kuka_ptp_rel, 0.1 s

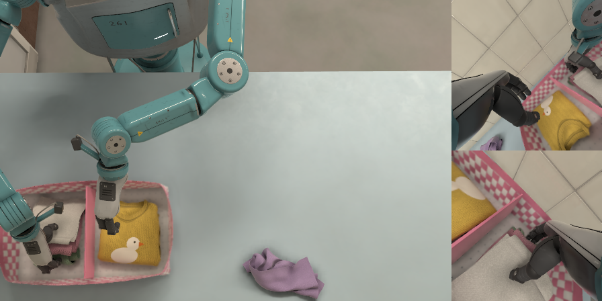R joints 79 44 -75 70 61 -63 38, 637 -328 819, -19 5 -98, 97 -14 -20, 72, tips 15 3 124, 21 90 125, 4 90 125. L joints 90 -7 -74 70 36 -76 57, 608 -131 973, 16 -5 -99, -94 28 -17, 41, tips 15 -19 124, 21 -75 125, 4 -75 125. Torso joints 243. Base. Camera 769 104 2042, -23 5 -97, 20 98 0

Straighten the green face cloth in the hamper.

R: PTP_REL {A1 0.15, A2 -0.44, A3 0.06, A4 -0.95, A5 0.35, A6 -0.11, A7 -0.62}
R: GRIP(61.0)
R: SET_index({index_x 0.0, index_y -1.5, index_z 0.0})
L: GRIP(41.3)
